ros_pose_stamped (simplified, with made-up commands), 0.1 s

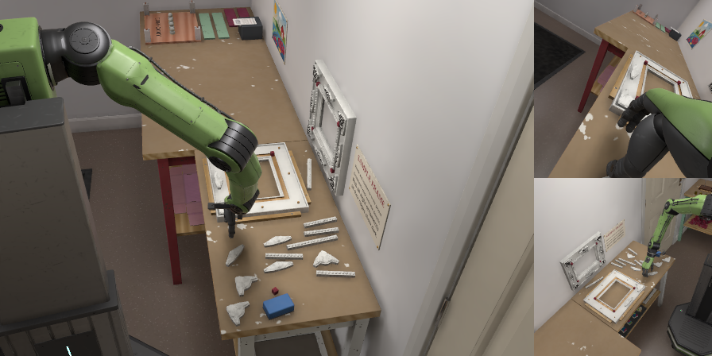R 111 -469 71, -5 9 -100, 98 -19 -6, 52, tips 15 13 125, 24 80 126, 6 80 126, -10 40 66. Base. Camera -945 -204 1171, 72 -26 -64, -31 -95 3
pose: {position: {x: 0.1115, y: -0.4687, z: 0.0715}, orientation: {x: -0.770, y: -0.636, z: -0.009, w: 0.049}}
gripper: {position: 0.0520}
thumb: {thumb_x: 0.0145, thumb_y: 0.0133, thumb_z: 0.1246}
index: {index_x: 0.0236, index_y: 0.0802, index_z: 0.1258}
middle: {middle_x: 0.0060, middle_y: 0.0803, middle_z: 0.1257}
ring: {ring_x: -0.0103, ring_y: 0.0397, ring_z: 0.0661}
base: {forward: 0.0000, left: 0.0000, turn_left: 0.000}

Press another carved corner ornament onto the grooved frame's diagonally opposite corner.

pose: {position: {x: 0.1119, y: -0.4688, z: 0.0712}, orientation: {x: -0.770, y: -0.636, z: -0.009, w: 0.049}}
thumb: {thumb_x: 0.0143, thumb_y: 0.0130, thumb_z: 0.1246}
index: {index_x: 0.0236, index_y: 0.0807, index_z: 0.1258}
ring: {ring_x: -0.0103, ring_y: 0.0397, ring_z: 0.0660}
base: {forward: -0.0557, left: -0.0006, turn_left: 0.022}
